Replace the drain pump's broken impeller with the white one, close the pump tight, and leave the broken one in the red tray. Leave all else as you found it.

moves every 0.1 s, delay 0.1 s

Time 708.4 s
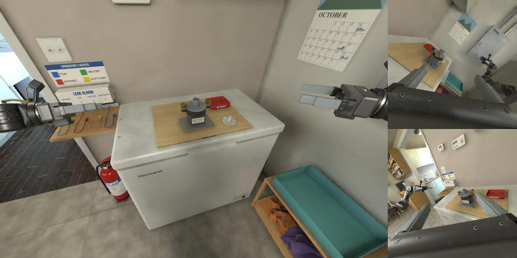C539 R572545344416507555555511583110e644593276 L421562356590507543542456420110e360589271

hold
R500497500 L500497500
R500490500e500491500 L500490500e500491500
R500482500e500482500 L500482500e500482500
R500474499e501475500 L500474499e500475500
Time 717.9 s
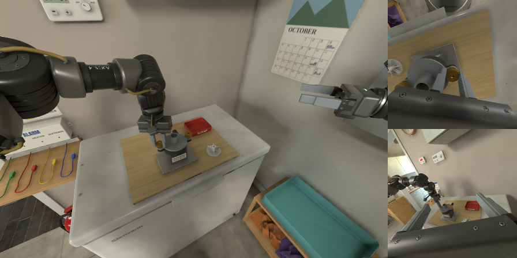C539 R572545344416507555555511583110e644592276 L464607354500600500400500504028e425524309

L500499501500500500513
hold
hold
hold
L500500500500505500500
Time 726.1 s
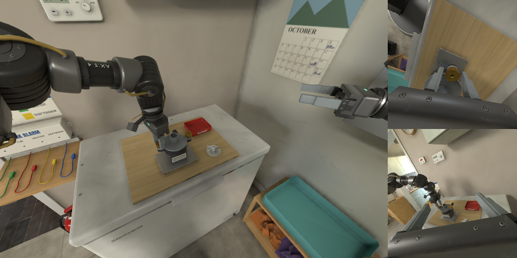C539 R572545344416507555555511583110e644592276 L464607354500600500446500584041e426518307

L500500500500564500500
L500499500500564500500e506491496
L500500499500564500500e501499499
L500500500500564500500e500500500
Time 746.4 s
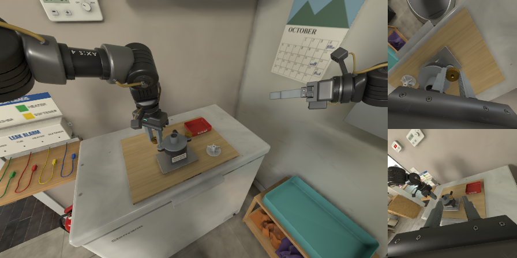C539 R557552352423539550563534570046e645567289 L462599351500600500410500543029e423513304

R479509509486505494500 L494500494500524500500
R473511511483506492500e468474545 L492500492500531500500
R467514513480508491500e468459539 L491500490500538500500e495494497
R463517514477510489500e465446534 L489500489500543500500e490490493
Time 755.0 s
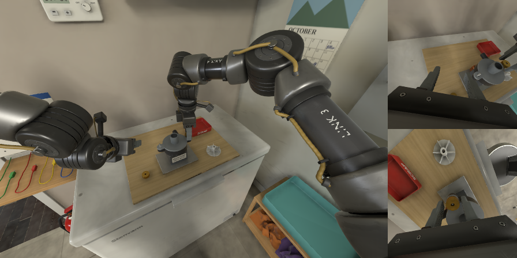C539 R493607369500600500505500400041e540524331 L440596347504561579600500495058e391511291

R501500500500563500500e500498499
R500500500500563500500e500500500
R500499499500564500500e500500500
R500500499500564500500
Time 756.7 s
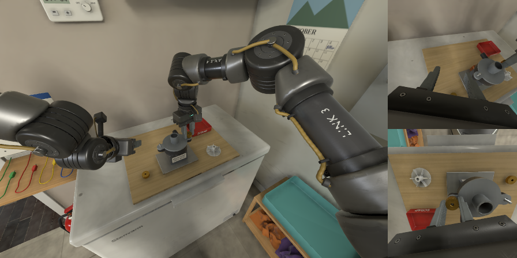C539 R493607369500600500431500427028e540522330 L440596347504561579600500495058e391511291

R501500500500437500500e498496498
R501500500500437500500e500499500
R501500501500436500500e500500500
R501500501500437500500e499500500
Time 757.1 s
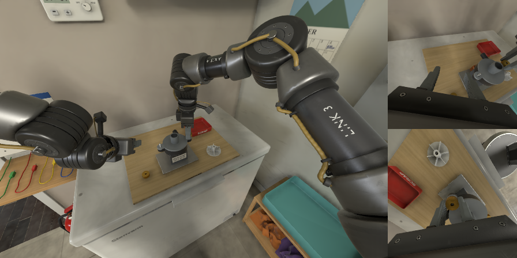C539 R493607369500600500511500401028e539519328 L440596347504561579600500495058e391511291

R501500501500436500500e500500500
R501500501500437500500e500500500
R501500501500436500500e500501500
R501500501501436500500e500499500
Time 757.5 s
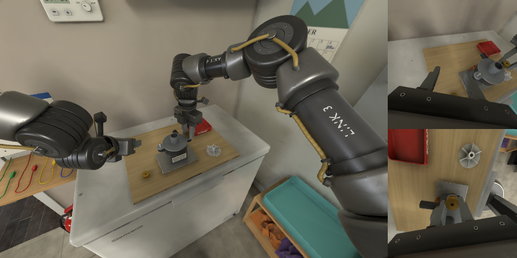C539 R493607369500600500583500444028e539519329 L440596347504561579600500495058e391511291

R501500501501437500500e500499500
R500500501500436500500e500500500
R500500501500436500500e500501500
R500500501500437500500e500500500
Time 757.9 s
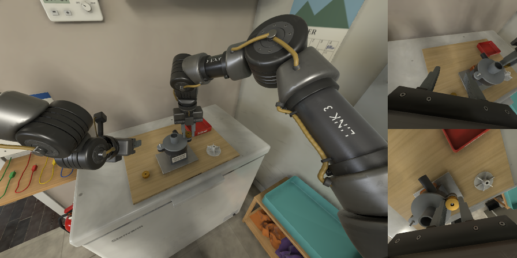C539 R493607369500600500596500528028e539519328 L440596347504561579600500495058e391511291

R500500501500437500500e500500500
R500500501500436500500e501500500
R500500501500436500500e501500500
R500500501500436500500e500500500
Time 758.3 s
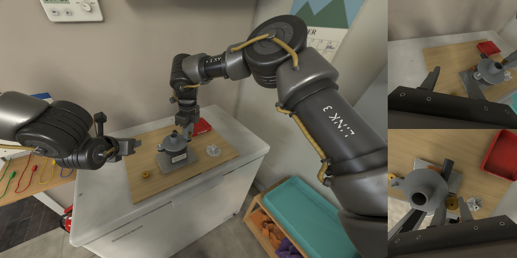C539 R493607369500600500540500591028e539519328 L440596347504561579600500495058e391511291

R500500501500436500500e500500500
R500500501500436500500e500500500
R500500500500436500500
R500500500500440500500
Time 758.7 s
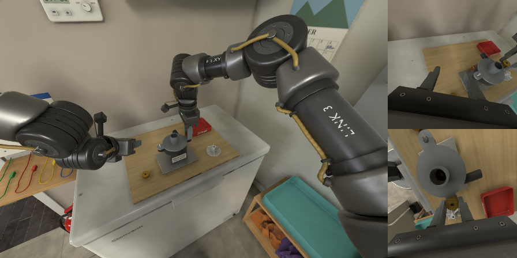C539 R493607369500600500455500590028e539519328 L440596347504561579600500495058e391511291

R500500500500461500500
R500500500500483500500
hold
hold
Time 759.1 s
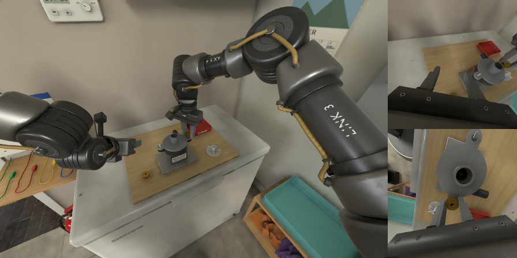C539 R493607369500600500414500551028e538516327 L440596347504561579600500495058e391511291

R500500500500500500513
hold
hold
hold
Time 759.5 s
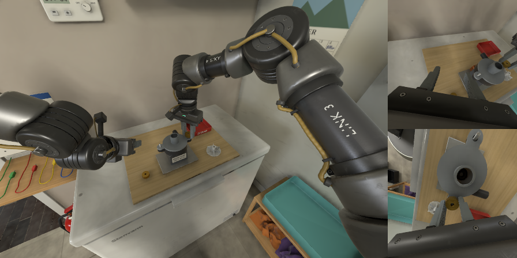C539 R493607369500600500414500551037e538516327 L440596347504561579600500495058e391511291

R500500500500504500500
R500500500500524500500
R500500500500547500500
R500500500500561500500
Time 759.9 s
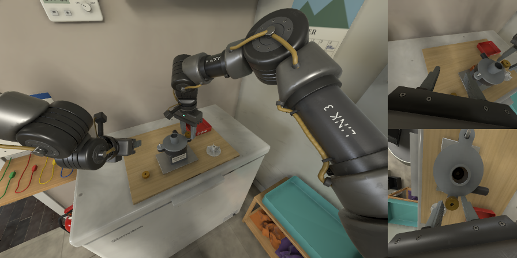C539 R493607369500600500426500568041e538517327 L440596347504561579600500495058e391511291

R500500500500564500500
R500500499500563500500
R500500499500564500500
R500500499500564500500e503509504
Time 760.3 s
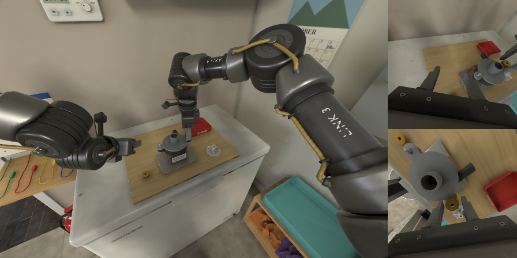C539 R493607369500600500504500600041e540522330 L440596347504561579600500495058e391511291

R500500500500563500500e501503501
R500500500500563500500e500500500
R500499500500564500500e500499499
R500500499500564500500e500500500
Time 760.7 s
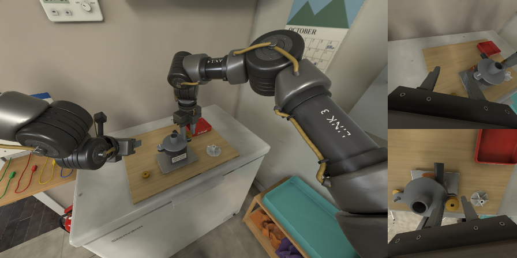C539 R493607369500600500579500562041e540524331 L440596347504561579600500495058e391511291

R500500500500564500500e500500500
R500500500500564500500e500500500
R501500500500564500500e500502501
R500499499500564500500e500500500
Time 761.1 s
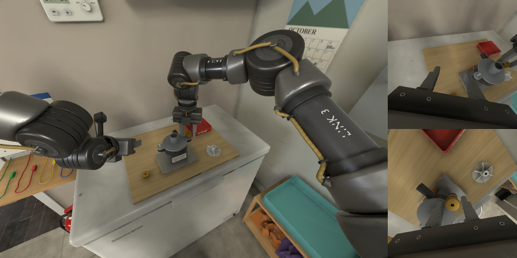C539 R493607369500600500598500479041e540524331 L440596347504561579600500495058e391511291

R500499500500564500500e499498499
R500500500500564500500e498498499
R500500500500564500500e499501500
R500500499500564500500e500500500
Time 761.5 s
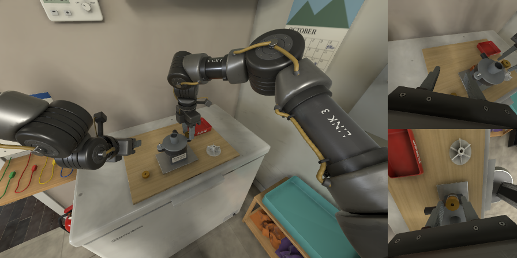C539 R493607369500600500536500407041e540524331 L440596347504561579600500495058e391511291

R500500500500563500500e500500500
R501500500500563500500e499499500
R500500500500564500500e500501500
R500500500500564500500e500501500
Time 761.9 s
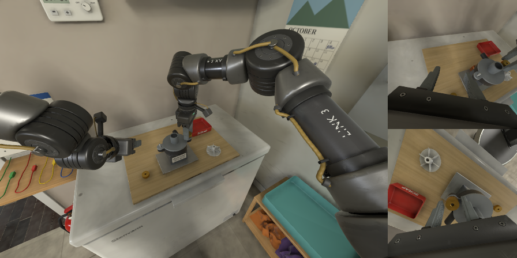C539 R493607369500600500462500407041e540524331 L440596347504561579600500495058e390511291

R500500500500564500500e500500500
R500500500500564500500
R500499499500560500460
R500500500500539500500
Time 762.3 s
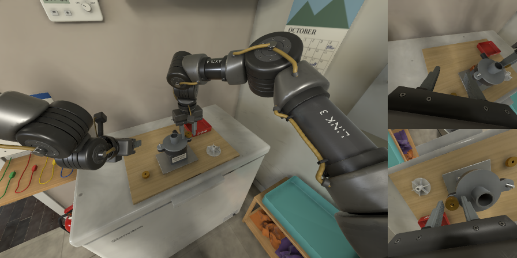C539 R493607369500600500405500470041e540525331 L440596347504561579600500495058e391511291

R500500500500517500500
R500500500
hold
hold
R500500499500496501500
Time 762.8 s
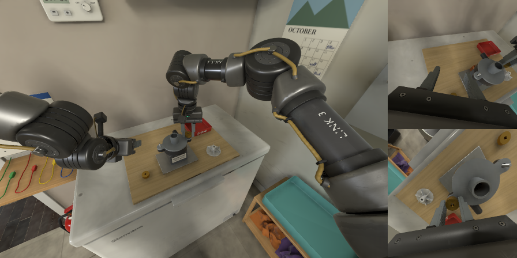C539 R493607369500600500400500494029e540527332 L440596347504561579600500495058e391511291

R500500499500475500500e500492497
R500500499500453500500
R500500499500440500500
R500500499500437500500e497485493
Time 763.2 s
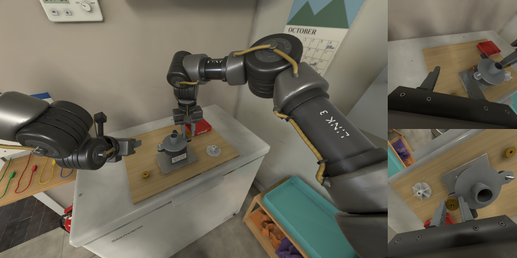C539 R493607369500600500407500464029e540525331 L440596347504561579600500495058e390511291

R500500500500435500500
R500500500500436500500
R500500500500437500500e497493496
R500500500500437500500e498497498
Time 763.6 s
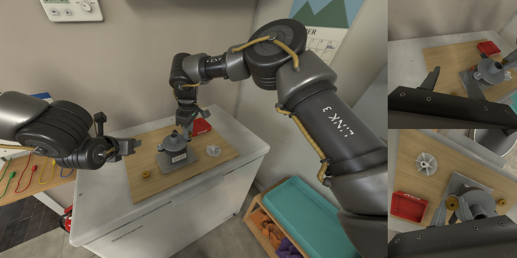C539 R493607369500600500468500405029e539519329 L440596347504561579600500495058e391511291

R500500500500437500500e499498499
R500500500500436500500e500500500
R500500500500436500500e500501501
R500500500500435500500e500501501
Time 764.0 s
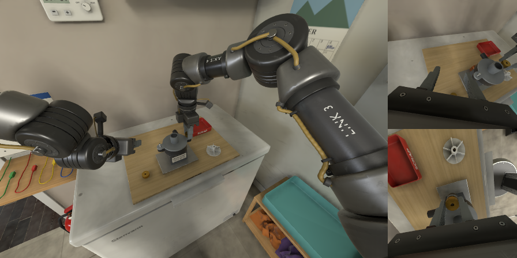C539 R493607369500600500551500414029e539518328 L440596347504561579600500495058e390511291

R500500500500436500500e499500500
R500500500500436500500e499500500
R500500500500437500500e500500500
R500500500500437500500e500501500
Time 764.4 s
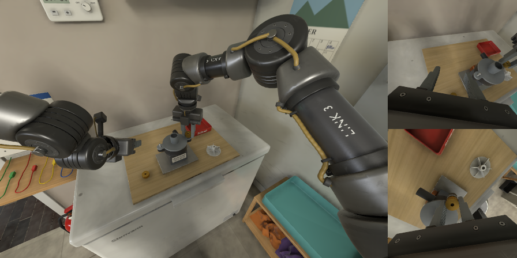C539 R493607369500600500599500485029e539518328 L440596347504561579600500495058e390511291

R500500500500436500500e499499499
R500500500500436500500e499499499
R500500500500437500500e500500500
R500500500500436500500e500501501
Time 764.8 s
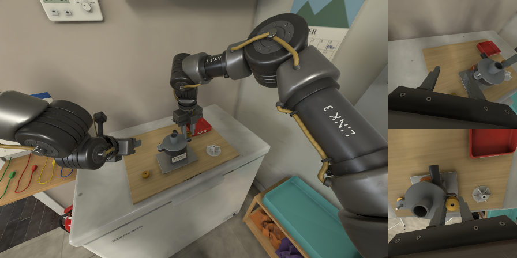C539 R493607369500600500575500566029e539518328 L440596347504561579600500495058e390511291

R500500500500435500500e500500500
R500500500500436500500e500500500
R499500500500437500500e500501500
R499500500500437500500e500499499
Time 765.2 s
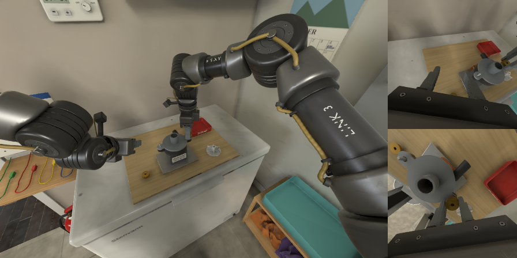C539 R493607369500600500497500600029e539518328 L440596347504561579600500495058e391511291

R499500500500436500500
R500500500500440500500
R500500500500460500500
hold
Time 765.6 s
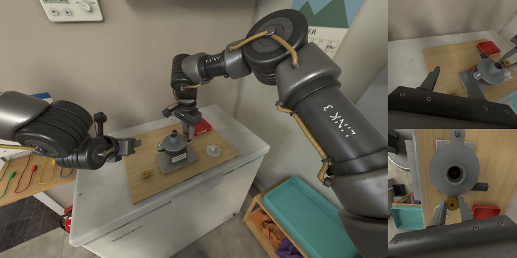C539 R493607369500600500423500564029e537516327 L440596347504561579600500495058e390511291

hold
hold
R500500499500500500500
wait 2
R500500499500500500512
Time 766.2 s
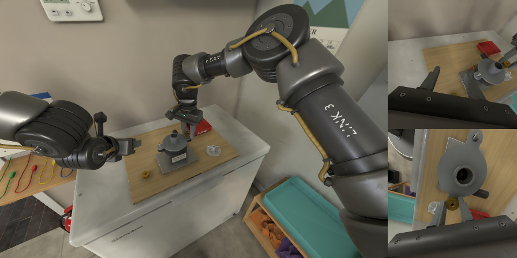C539 R493607369500600500414500551029e537515326 L440596347504561579600500495058e391511290

hold
hold
R500499500
R500499501500513500500
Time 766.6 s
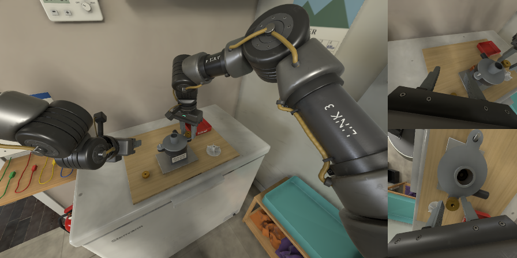C539 R493607369500600500414500551041e537515326 L440596347504561579600500495058e391511291

R500500501500536500500
R500500500500555500500
R500500500500562500500
R500500500500564500500
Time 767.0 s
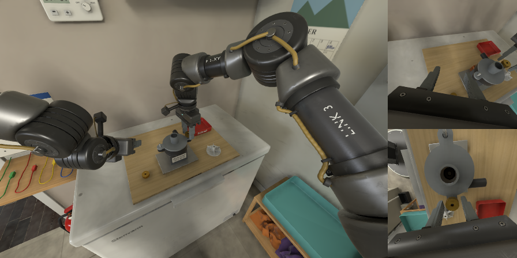C539 R493607369500600500451500587041e538518328 L440596347504561579600500495058e391511290

R500500500500564500500
R500500500500564500500
R501500500500564500500e503508504
R501500500500564500500e501502501
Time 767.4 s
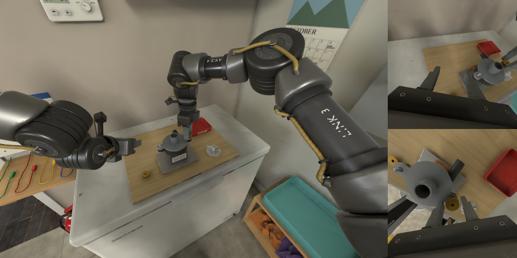C539 R492607369500600500536500593041e540523331 L440596347504561579600500495058e391511291

R500500499500564500500e500499500
R500500499500563500500e499497499
R500500499500564500500
R500500500500564500500e500500500
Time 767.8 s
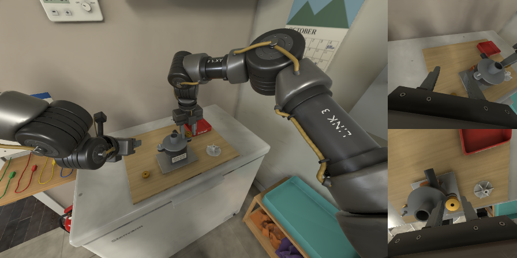C539 R493607369500600500594500533041e540523331 L440596347504561579600500495058e391511291

R500500500500564500500e499500500
R500499500500564499500e498497498
R500500499500563500500e499500500
R500500500500563500500e500500500
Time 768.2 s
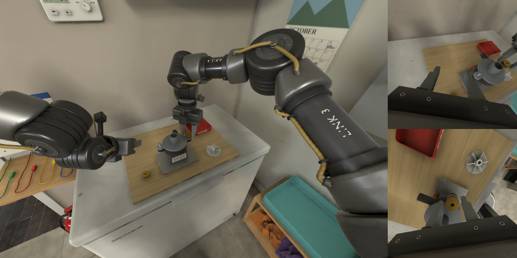C539 R493607369500600500586500448041e540524331 L440596347504561579600500495058e390511290

R500500500500564500500e500501500
R500500500500564500500e499502501
R500500500500564500500e500501500
R500500500500563500500e500499500
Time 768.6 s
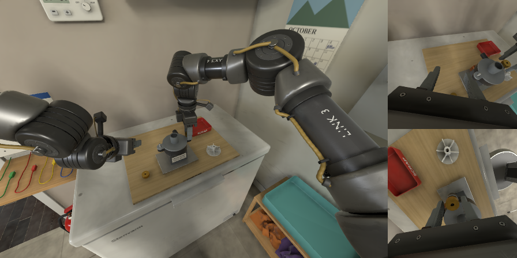C539 R492607369500600500515500401041e540524331 L440596347504561579600500495058e390511290

R500499500500564500500e499498499
R500499499500564500500e500500500
R501500500500564500500e501502501
R501500500500564500500e501501501
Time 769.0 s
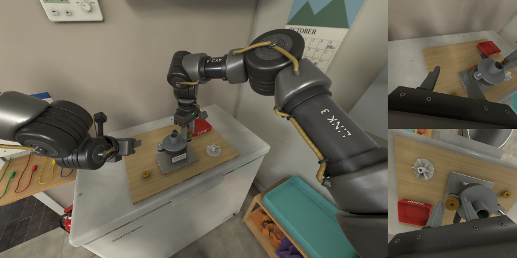C539 R493607369500600500434500425041e540524331 L440596347504561579600500495058e391511291

R500500500500564500500e501503501
R500500500500550500460
R500500500500527500500
hold
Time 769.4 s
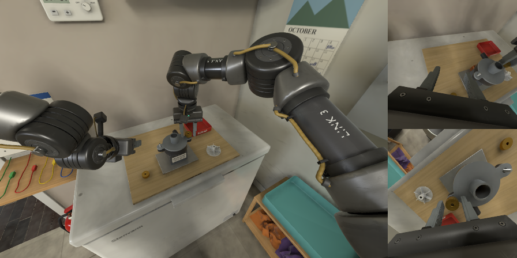C539 R493607369500600500400500491041e540525331 L440596347504561579600500495058e391511291

R500500499500501500500
hold
hold
R500500499500487500500
R500500499500464500500
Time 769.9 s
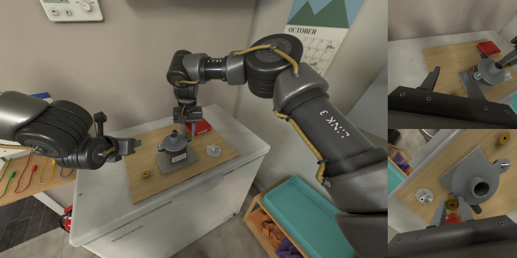C539 R493607369500600500400500494029e540526332 L440596347504561579600500495058e391511290

R500500499500445500500e497486494
R500500499500437500500
R500500499500435500500
R500500500500436500500
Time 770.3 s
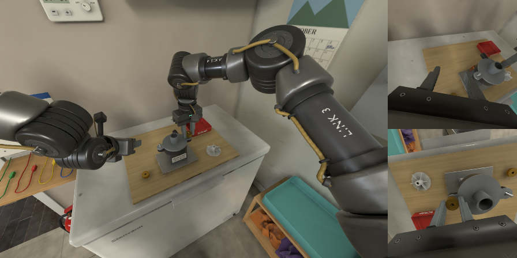C539 R493607369500600500423500436029e540521330 L440596347504561579600500495058e390511291

R500500500500436500500e497493496
R500500500500436500500e499497498
R500500500500437500500e500500500
R500500500500436500500e500500500
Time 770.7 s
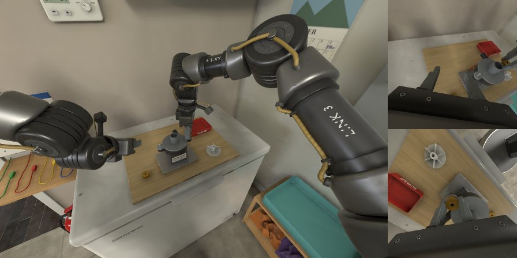C539 R493607369500600500500500400029e539518328 L440596347504561579600500495058e391511291

R500500500500436500500e500500500
R500500500500436500500e500501501
R500500500500436500500
R500500500500437500500e499499500
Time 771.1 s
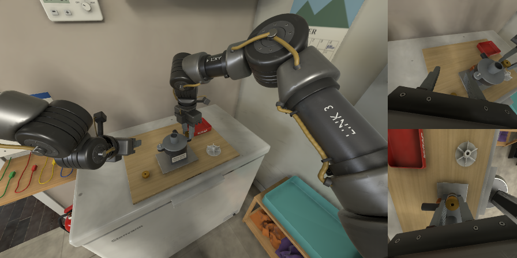C539 R493607369500600500577500436029e539518328 L440596347504561579600500495058e391511291

R500500500500436500500e500501500
R500500500500436500500e501502501
R500500500500436500500e499500500
R500500500500435500500e499499500
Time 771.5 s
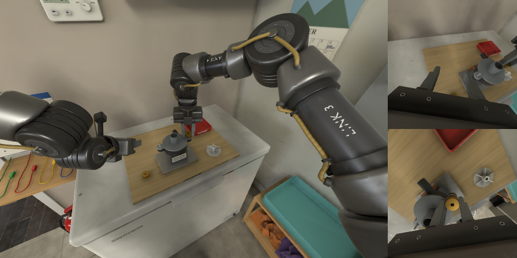C539 R493607369500600500599500517029e539518328 L440596347504561579600500495058e391511291

R500500500500436500500e499500500
R500500500500436500500e500501500
R500500500500436500500e500502501
R499500500500436500500e499500500
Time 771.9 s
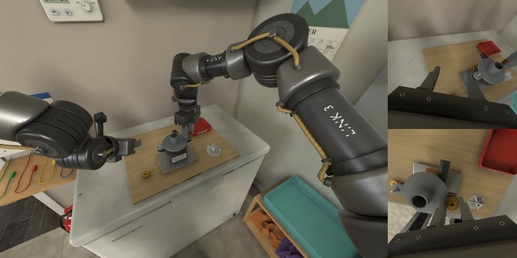C539 R493607369500600500550500586029e539518328 L440596347504561579600500495058e391511291

R499500500500436500500e499499499
R499500500500436500500e499499499
R499500500500436500500e500501500
R500500500500437500500
